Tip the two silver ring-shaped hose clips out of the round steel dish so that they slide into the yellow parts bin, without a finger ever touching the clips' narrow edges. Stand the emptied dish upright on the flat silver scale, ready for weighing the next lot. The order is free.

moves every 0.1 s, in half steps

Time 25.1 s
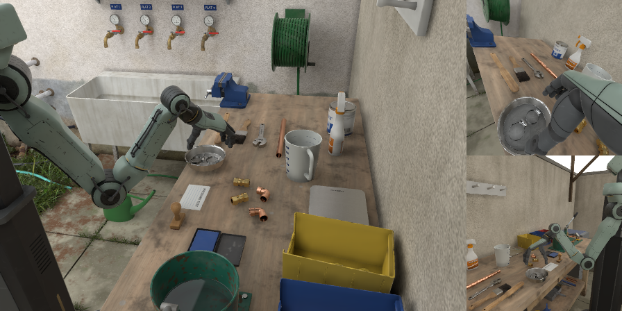C531 R472661535489596527592500538106t520487645i527609653m505616650r484620646e397669480

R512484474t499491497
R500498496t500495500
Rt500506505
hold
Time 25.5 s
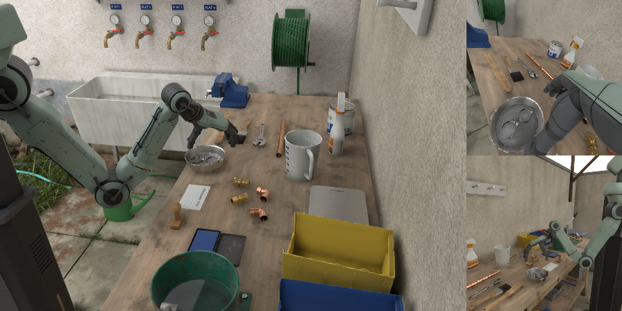C531 R474659532489596526593500537115t520481645i528620650m505620650r484621646e399668480

Rt500507504
Rt500506502
Rt500503501i500503500m500504500r500504500
R494500507t500498499i500507498m500507499r500507499
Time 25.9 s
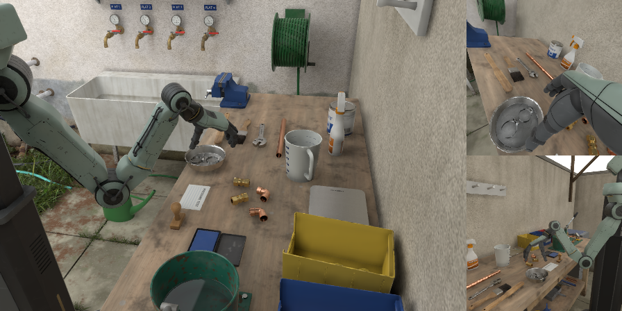C531 R474659531489596526593500537113t520489648i528621650m505621650r484622646e399668480

R487504516500498500500t500491496i500510496m500510497r500510497
R479508523502496499500t500489494i500511494m500511495r500510495
R477512528502494499500t500487493i500511493m500511493r500511493
R475516531500494500500t498490493i500512492m500511492r500511492
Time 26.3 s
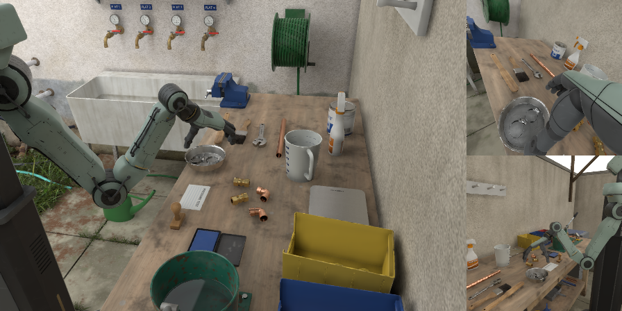C531 R470660536489596527592500540115t520478643i528633644m505634645r484634641e396669481

R475520529500496500500t499489494i500512492m500511492r500511492
R479522523500496500500t500489492i500511491m500511491r500511491
R486520518t501489491i500511491m500511491r500511491
R491512510503498501500t501491491i500510490m500510491r500510490
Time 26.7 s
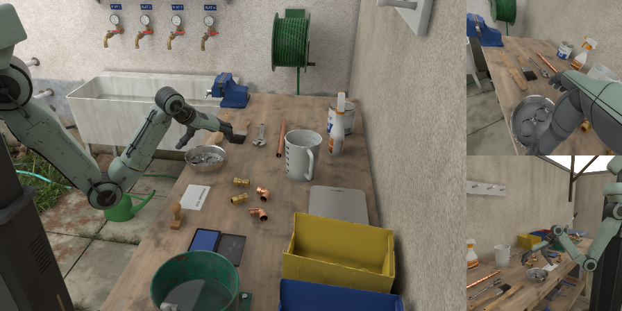C531 R465665542488596526591500542115t519463633i528647634m505648634r484649630e392671481

hold
R500502500500500500500t500497496
Rt500498498
R500500500
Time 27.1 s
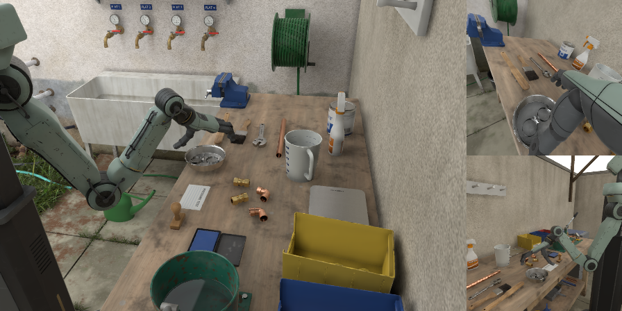C531 R465666542488596526590500543115t519458627i528654627m505654628r484655623e391671481

hold
hold
R500510500
R500526500
R500546500
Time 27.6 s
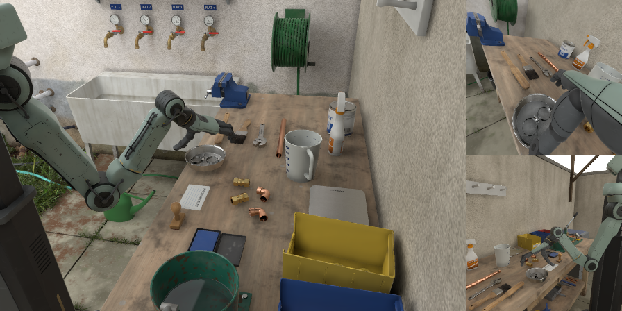C531 R465668542488596526590500543115t519457626i528654627m505654628r484655623e389672480

R500560500t500501500m500499501
R500556500t500505504i499497504m500496504r500497504
R500542500t500502502i499499501m500499501r500496504
R498526501t500501500r500499501
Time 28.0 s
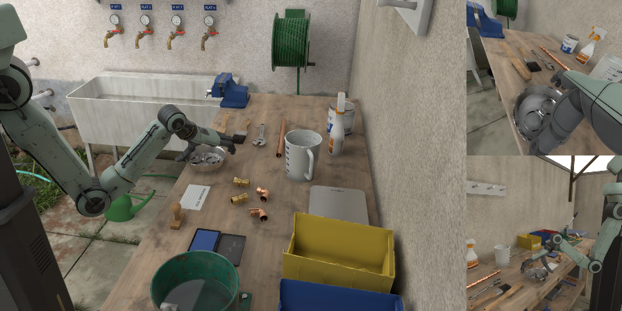C531 R465680542487596526590500543115t519460629i527653629m505652631r484653626e383674477

Rt500501501i500498502m500499501r500499501
Rt500505504i500496503m500497502
Rt500501500i501500500m500500501
Rt500502503i500498502m500498503r500497503
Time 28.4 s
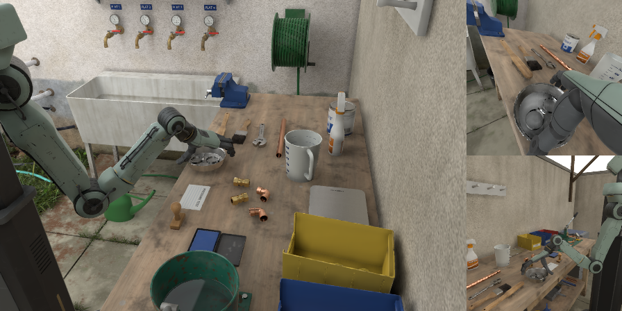C531 R465681542488596527590500543115t519463631i527650630m505651631r484652627e382674477

Rt500504505i500496505m500495505r500494505
Rt500509508i500491508m500490508r500491508
Rt500511508i500489509m500489509r500490509
Rt500509505i500489508m500489508r500489508
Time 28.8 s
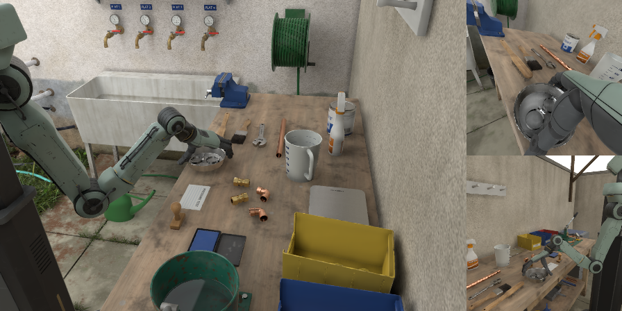C531 R464681542488596526590500543115t519468637i527643638m505643639r484643635e382674477

Rt501498500i500491506m500489507r500489508
Rt500493494i500500499m500489507r500489507
Rt500499498i500494502m500499499r500496502
Rt500509504i499491503m500499498
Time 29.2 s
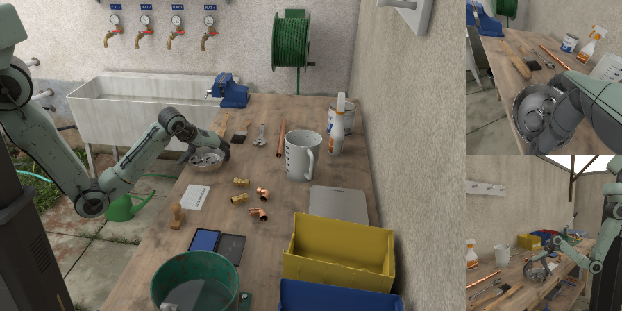C531 R465681542488596527591500542115t520465634i527639640m505633647r484631643e382674477

Rt500519510i499486506m500497498
R500500500i500487505m500493501
Rt500515505i500482507m500488504r500499501
Rt500517505i499481507r500496503
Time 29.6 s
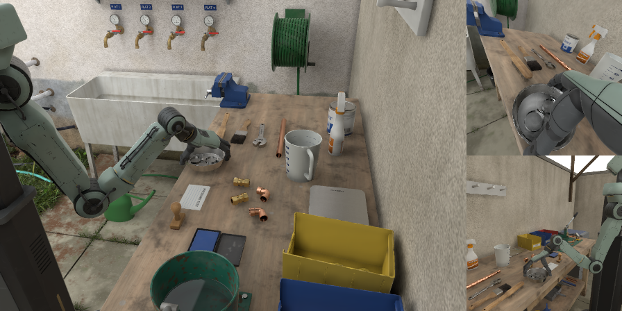C531 R465681542488596527591500543115t520474640i528636642m505632645r484632642e382675477

Rr500495503
Ri499481507m501489503
R500498500t498514504i499480507r500495501
R500494500
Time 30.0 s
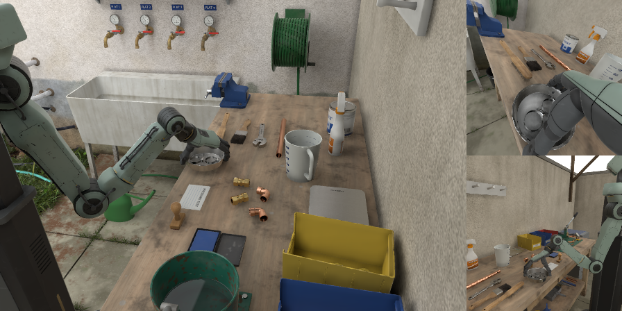C531 R465681542488596527591499542115t522476641i528637642m504631647r484629644e382675476

R500486500
R500478500t496513504m501488502r501498501
R500474500
R500472500t495513504
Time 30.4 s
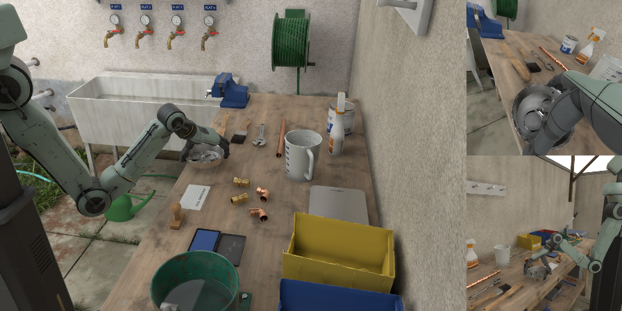C531 R465677542488596527591500543115t521475641i528637643m504631647r484629644e384674477

R500478500t495513504r500496501
hold
Rt496512503m502488502
hold
hold
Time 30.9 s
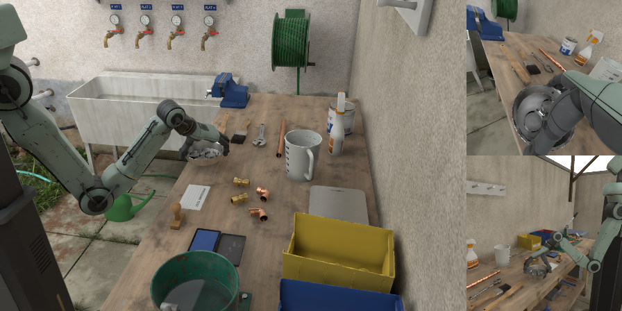C531 R465675542488596526590500543115t520475641i528637643m505631647r484628644e386673478

R500488500
R500472500
R506452487500502500500
R512438470500504500500
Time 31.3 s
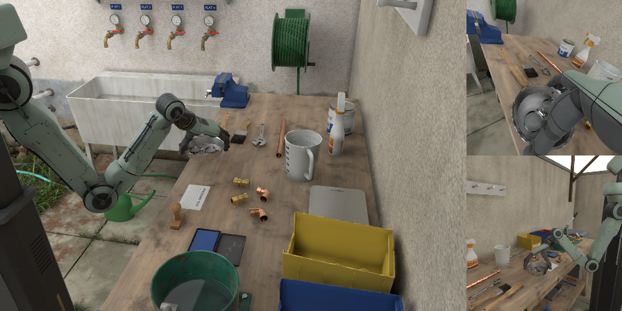C531 R466668540488596527591500541115t520475641i528637643m505631647r484628644e389672479

R520438447498508501500
R530446427497510499500
R535458414497512499500
R537468407497514499500t497511503m502487502r501496501
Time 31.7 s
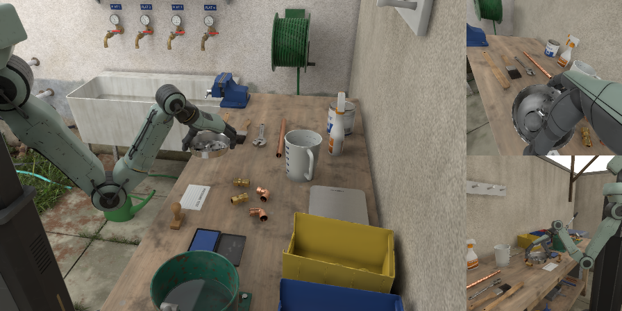C531 R472657524491596527594500534115t520475641i528637643m505631647r484628644e397669477

R539476406497514499500
R539482406496514500500
R539482406496514500500
R539480406497514499500
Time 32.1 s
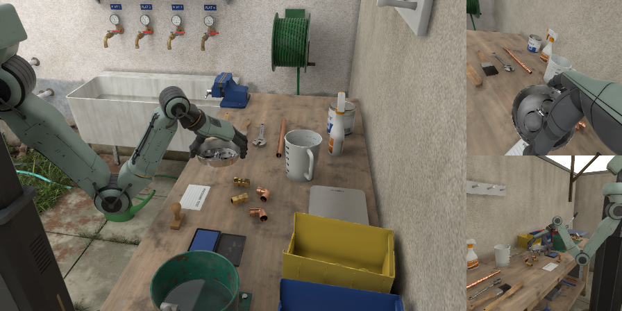C531 R481653503494596526597500523115t520474641i528637643m505631647r484628644e403667470

R539482406496514500500
R539482406496514500500
R539482406497514499500
R539482406496514500500
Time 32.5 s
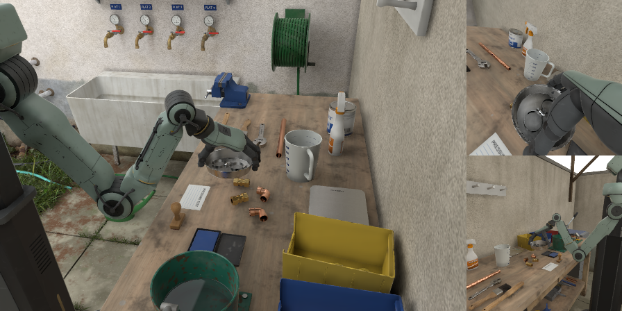C531 R490649481497597524599500513115t520474641i528637643m505631647r484628644e410664462

R539480406496514500500
R539480406496514500500
R537482407493516498500
R537482407491516499500
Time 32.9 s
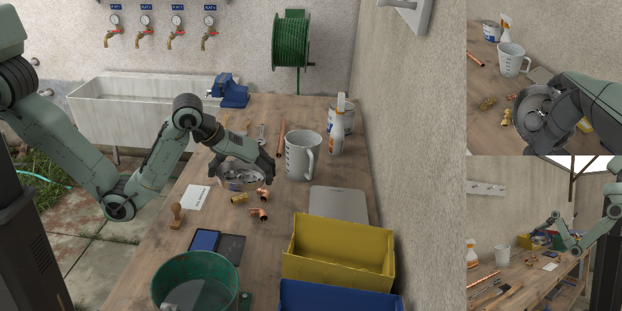C531 R499646460499598521600500502115t520474641i528637643m505631647r484627644e416659453

R538482408491514499500t497511503i497481506m501486502r500495502
R540482408491514499500
R539482406489514500500
R538482408487514499500
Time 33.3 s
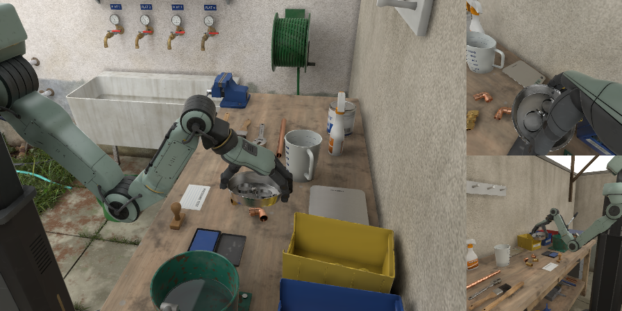C531 R508642439501599514600501491115t521474641i527636643m505630647r484627645e423652445

R538484408485514499500m502487502r501494502
R538484408483514500500
R538482408482514503500
R540482410480514503500
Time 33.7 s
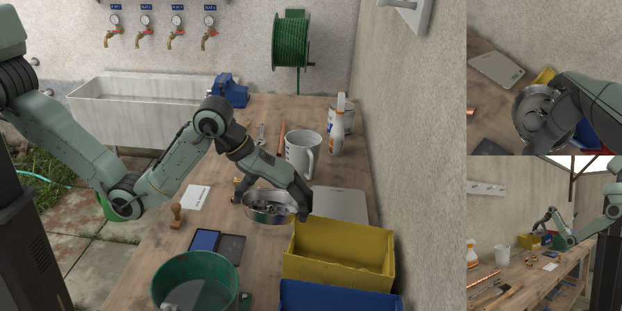C531 R517639417499600502598501481115t521474641i527636643m505630647r484627645e429644438

R538484410477514502500
R538486410475514503500
R536486415474514504500
R533486425474512506500t494512503i499482506r501496501
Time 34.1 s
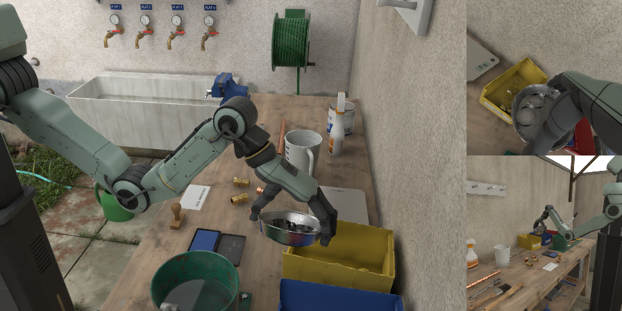C531 R525637397494599486595501470115t522474641i527636643m505630647r484627645e435635434

R525490443478510504500
R518492463482506503500
R510494481
R503496497496500500500r501494502
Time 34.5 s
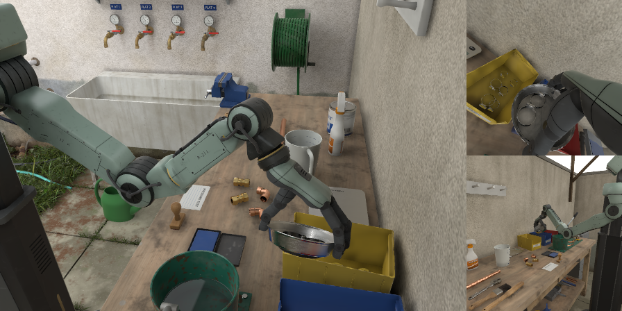C531 R528636389491597476594500466115t521474641i528636643m505630647r484627645e438630433

hold
hold
Rr501495501
hold
R500496500498500501500
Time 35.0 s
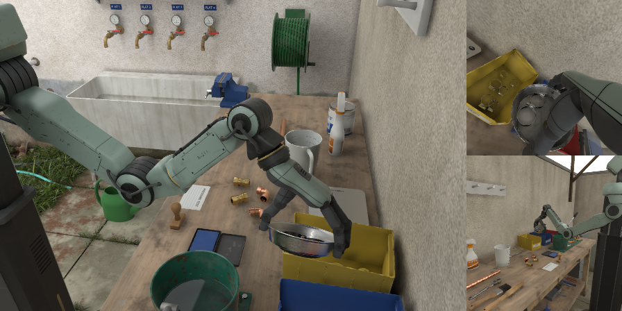C531 R528636389491597476594500466115t521474640i528636643m505630647r484627645e438630433

R504496500494500502500
R510498505487500505500m502488502r501494502
R520500507479500508500
R527498509473500508500
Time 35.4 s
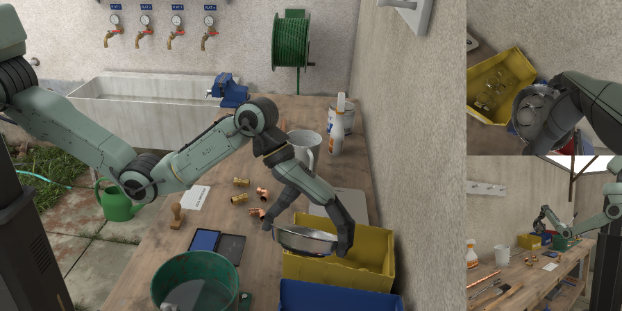C531 R531636389488594467594500466115t521474640i528636643m505630648r484627645e440629436

R530500510468500510500m501488502r501495501
R530502512464500512500
R528502513464500512500
R527502513466500511500
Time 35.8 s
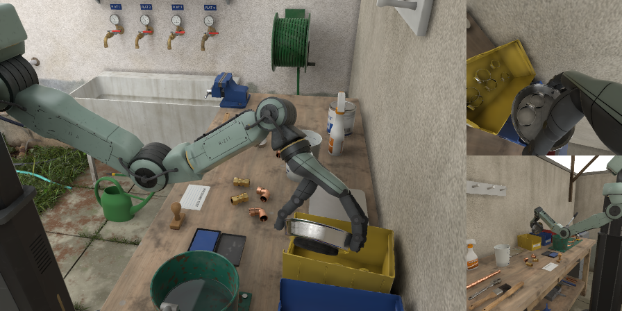C531 R537636390480581445594500466115t521474641i528636643m505630648r484627645e444627445

R523502515468500510500r500498501
R519502516468498510500
R513502517472498511500r501494502
R509500518474500510500
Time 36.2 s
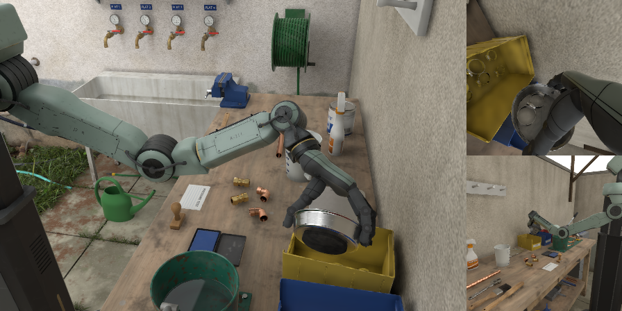C531 R541637393474564428594500466115t521474641i528636643m505630648r484627645e446625452

R506500517473500508500
R505500518475498507500r501495501
R504502516476500509500
R504502516476500509500
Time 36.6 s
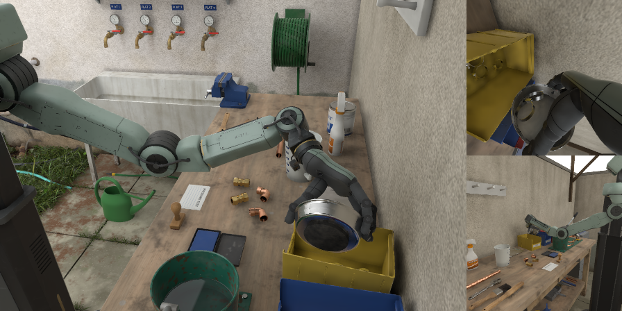C531 R542637396470547417594500466115t521474641i528636643m505630648r484627645e447625457

R505502518476500509500
R505504518476500509500r501494502
R506504515478500509500
R506504515479498506500
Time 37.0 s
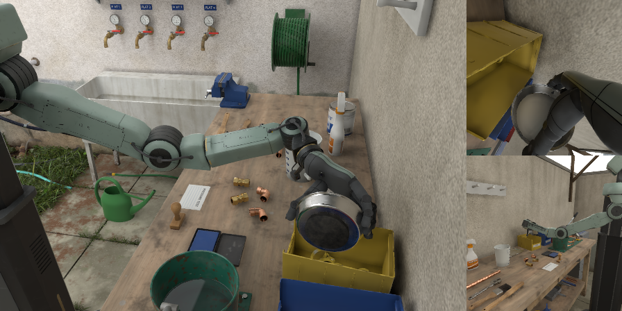C531 R544637399467529410594500466115t522474641i528636643m505630648r484627645e448623461

R502504512482498505500r501495501
R501504508487500505500
hold
hold
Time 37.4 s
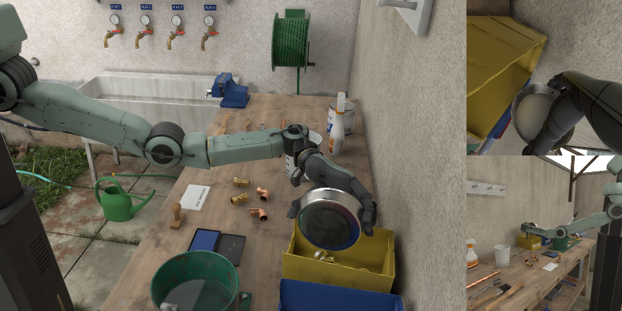C531 R544637400467519408594500466115t521474641i528636643m505630648r484626645e448622463

Rr501498501
hold
Rr501494502
hold
R499498503504500499500
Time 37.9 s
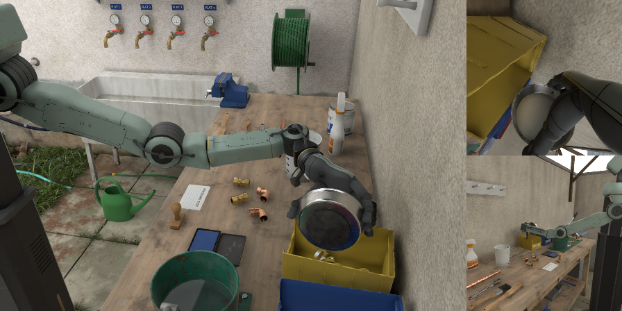C531 R544637400467520408594500466115t522474641i528636643m505630648r484627645e448622463

R500496504507500497500r501495501
R501492508515500494500
R502490512522500491500
R504488516528502489500
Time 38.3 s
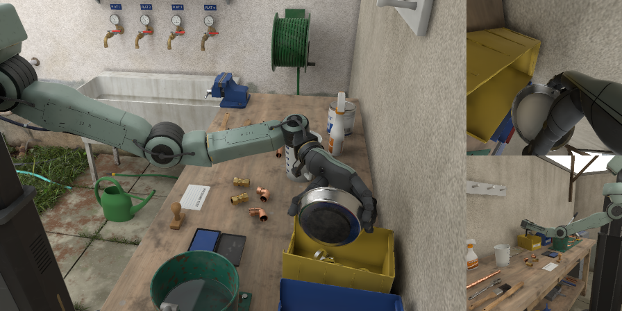C531 R545637403468534411594500466115t521474641i528636643m505630648r484627645e448622463

R505488519532502490500t493512504r501494502
R506488521534502487500
R507490523534502487500
R507492525534502487500t494513503i498483505r501496501
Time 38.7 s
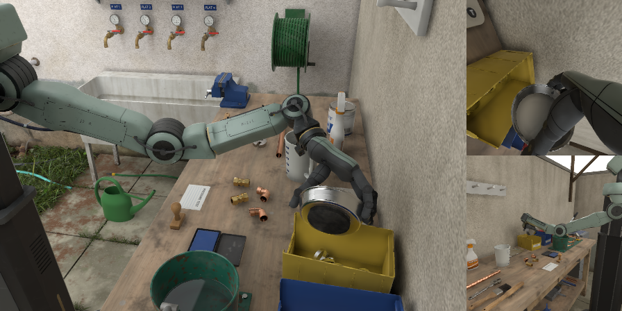C531 R547636408471558424594500465115t521473641i528636643m505630648r484626645e450619462

R509492529534502487500
R510494531534502487500
R510494532534502487500
R512496536534502487500
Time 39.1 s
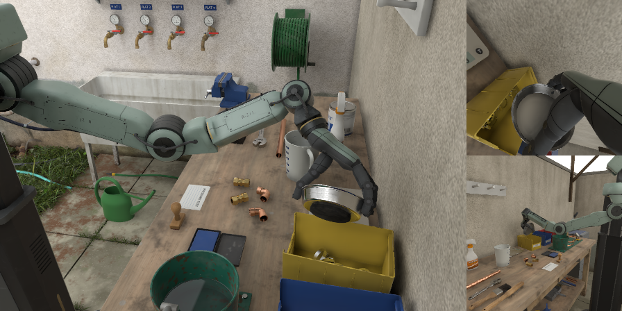C531 R549636416477578442593500464115t521474640i528636643m505630648r484627645e451616460

R513496540533502485500
R515500544533502485500
R514504548534502487500
R516506554534504487500
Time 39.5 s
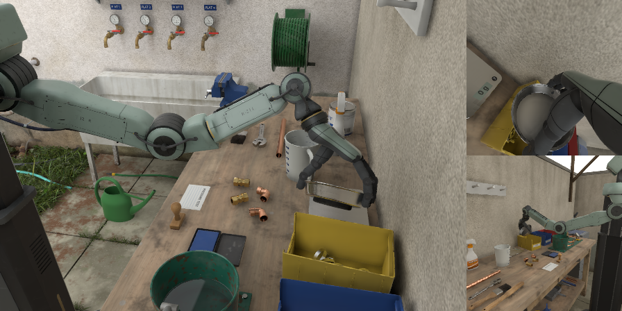C531 R553638428485592465592500462115t521474640i528636643m505630648r484627645e452614459

R518508557533504485500
R521512567533504485500
R523516572533504485500
R526520580533504485500
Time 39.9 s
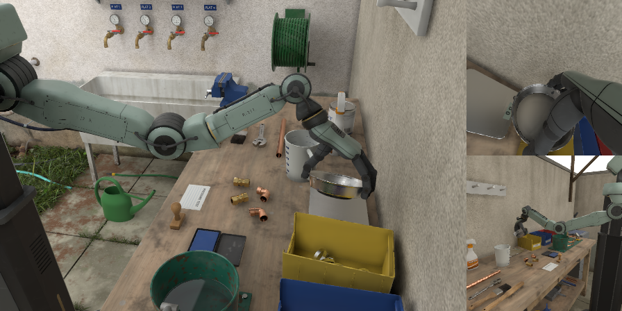C531 R559642444495599489591500459115t521474640i528636643m505630648r484627645e452614460

R528528584531504486500
R528534584531504486500
R527542582530504484500
R525554576528504485500
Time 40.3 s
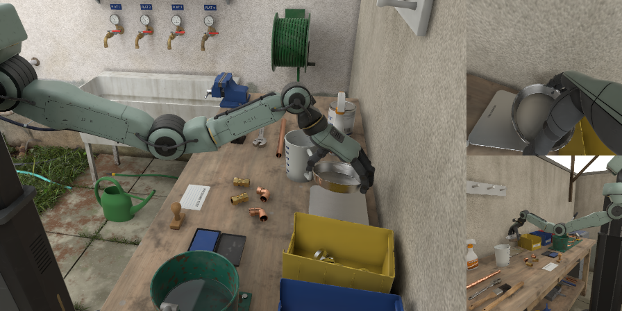C531 R566651463506599513590500456115t520474640i528636643m505630648r484627645e451617464

R521566567527504486500r501494502
R515576550519502488500
R510582532512502493500
R505570518507502495500
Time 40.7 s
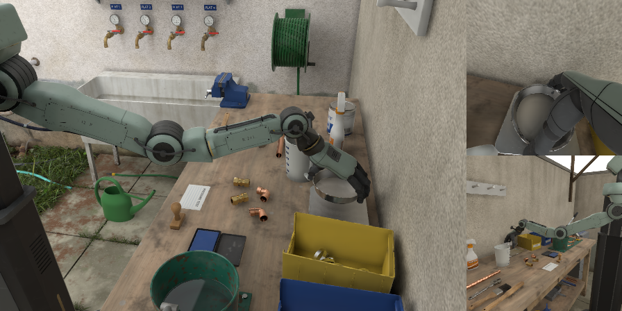C531 R569668474512596526589501454115t520474640i528636643m505630648r484627645e448623466

R500552506
R500534500
R499520498
R499510498
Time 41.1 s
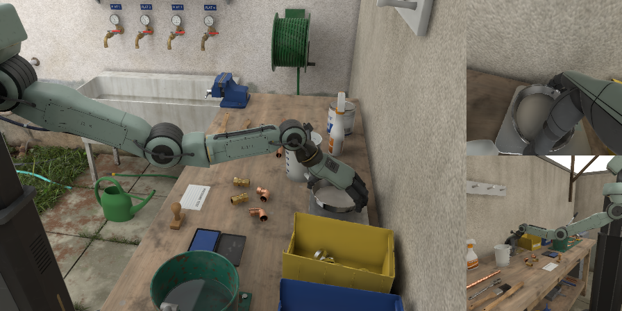C531 R570675475513596526589500454115t520474640i528636643m505630648r484627645e447625467

R499506498
hold
R497500499
hold
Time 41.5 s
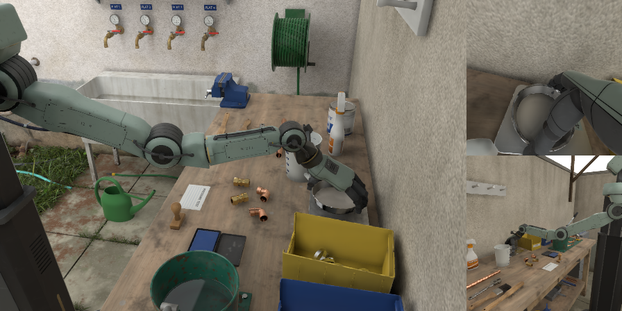C531 R570676474513596526589500454115t520474640i528636643m505630648r484627645e447625467

hold
Rt496512504i498485505m501489501r501495501
R500500500t498506503i499493503m500495501r500498501
Rt500500499i500501500m500501500r500501500
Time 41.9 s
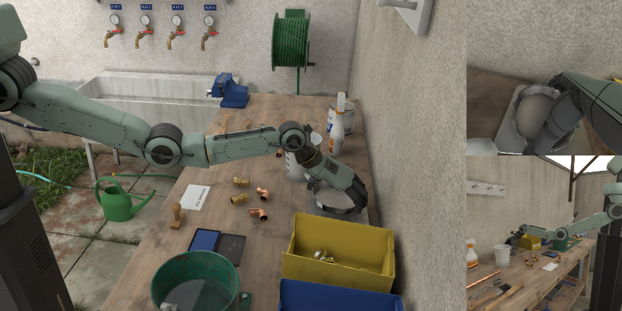C531 R570676474514596525589500454115t521473640i528637643m505630648r484628645e447625467

hold
Rt499500499i500500499m500500499r500500499
Rt502499499m500500499r500500499
R500500500502500499500t499498499i500500499m500501499r500501499
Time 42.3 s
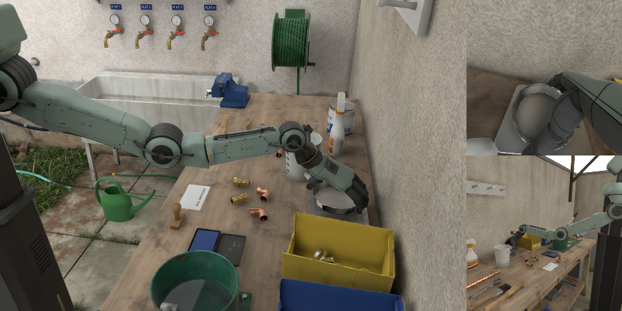C531 R570676474514596526589500454115t523471639i529638641m505632647r484629644e447625467

Rt495495497i499504496m500506496r500506497
Rt495492495i499508493m501511491r500508494
Rt498491492i499510491m500513489r500518487
Rt501496495m500511491r500514489
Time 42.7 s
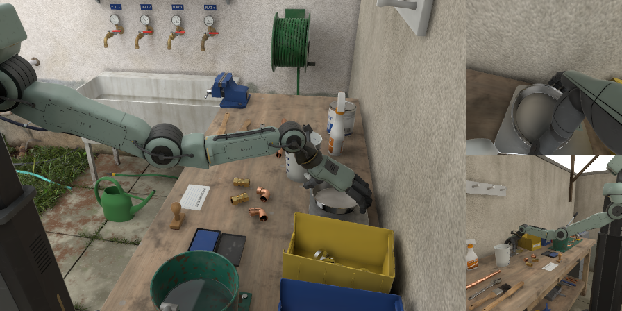C531 R570676474514596526589500454115t518461632i528647634m505644637r484643635e447625466

Ri500503498r500511492
Rt501502501
R498490501
R498476501
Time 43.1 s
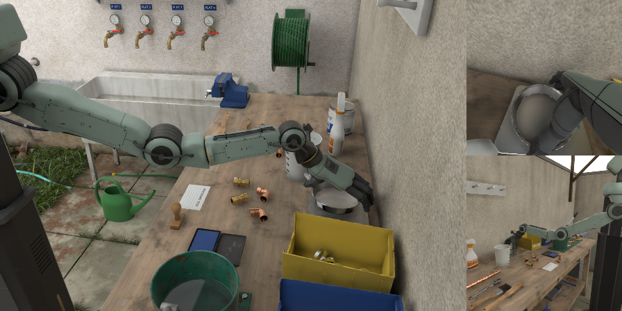C531 R570675474514596526589500454115t519463632i528649633m505649634r484650630e447625466

R498456501
R500434500
R492418501
R482408503
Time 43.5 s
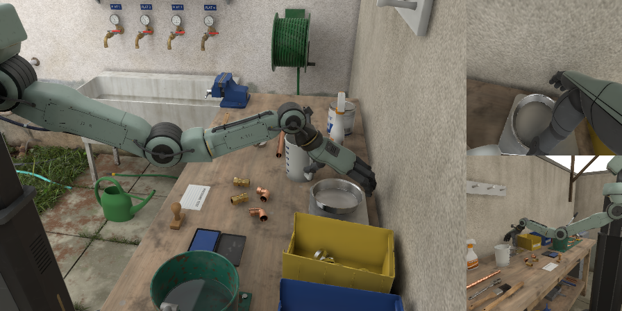C531 R568659475514595526589499454115t519463632i528649633m505649634r484650630e447624467

R467414508
R451424512
R441438514
R439448513
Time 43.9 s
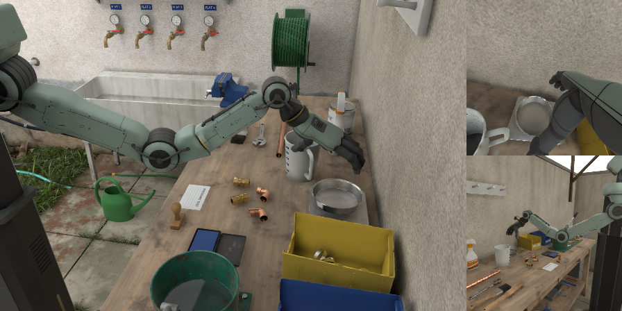C531 R557643477515595526589499454115t519463632i528649633m505649634r484650630e445629468

R446464510
R460476509
R477488507
hold
